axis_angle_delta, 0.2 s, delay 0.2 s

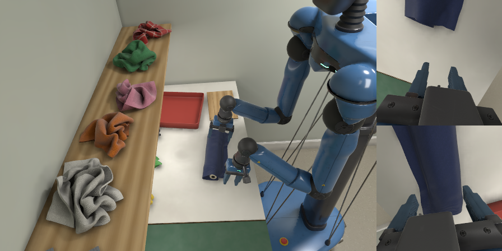R 425 -155 842, 17 -3 -98, 97 -14 17, 90. L 397 126 847, 26 0 -96, -96 1 -26, 40. Base. Camera 497 844 1855, 6 -73 -68, -100 -1 -8

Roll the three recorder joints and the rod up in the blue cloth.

right position: 2.4 1.9 -0.8; rotation: 0.11 0.99 0.00 3.0; gripper: 9.4
left position: 0.0 0.0 0.0; rotation: -0.61 0.72 0.33 0.4
base: 0.0 0.0 0.0
